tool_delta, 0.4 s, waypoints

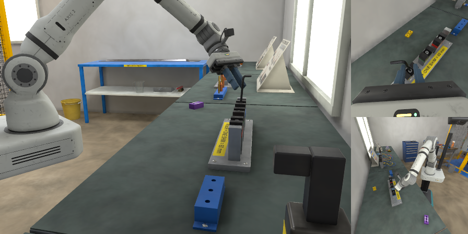R 198 167 960, 38 70 -60, -85 0 -53, 21. Base. Camera 323, -1 27 96, 100 2 0

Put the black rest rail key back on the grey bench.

R500500501500500500479 B500500500
